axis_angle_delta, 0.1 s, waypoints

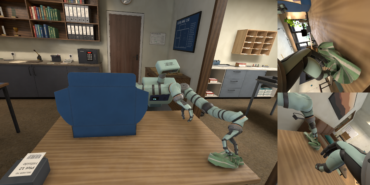R 646 26 151, 19 8 -98, 91 37 20, 30, tips 12 18 104, 18 61 106, 3 61 105. L 836 205 56, 73 0 -68, 0 100 0, 21, tips 11 -22 104, 19 -56 106, 3 -55 105. Base. Camera 1302 -373 566, -93 14 -35, 13 99 5

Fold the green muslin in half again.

right position: 0.0 0.0 0.0; gripper: 3.0; thumb: 0.0 0.0 0.0
left position: 0.2 0.0 -0.7; rotation: 0.02 0.99 0.16 2.6; gripper: 2.1; thumb: 0.0 0.0 0.0; index: 0.0 0.1 0.0; middle: 0.0 0.0 0.0
base: 0.0 0.1 0.0
